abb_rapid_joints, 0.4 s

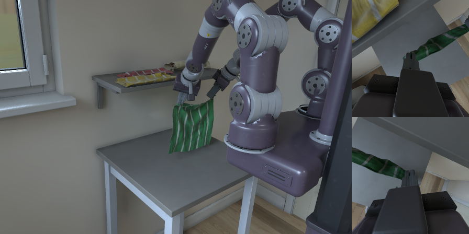R joints -2 -1 48 99 -61 -4 32, 509 -155 1049, 58 9 -81, 47 -85 24, 2. L joints -20 3 47 92 54 2 -79, 509 22 1053, 55 -23 -81, -63 -74 -22, 2. Torso joints 770. Base. Camera -332 803 1407, 70 -63 -35, -66 -75 5
T_ROB_R: MoveAbsJ [-2.5,-1.0,48.1,98.9,-61.4,-4.3,31.8], vmax, fine, tool0;
T_ROB_R: g_MoveTo 2.2;
T_ROB_L: MoveAbsJ [-19.5,3.2,47.0,92.2,54.2,2.2,-78.6], vmax, fine, tool0;
T_ROB_L: g_MoveTo 2.1;
Set_torso [770.1];
Set_base [0.0,0.0,0.0];

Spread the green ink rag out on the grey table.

T_ROB_R: MoveAbsJ [-2.5,-1.0,48.1,98.8,-61.4,-4.3,31.8], vmax, fine, tool0;
T_ROB_R: g_MoveTo 0.4;
T_ROB_L: g_MoveTo 1.1;
Set_base [0.1,0.0,0.0];
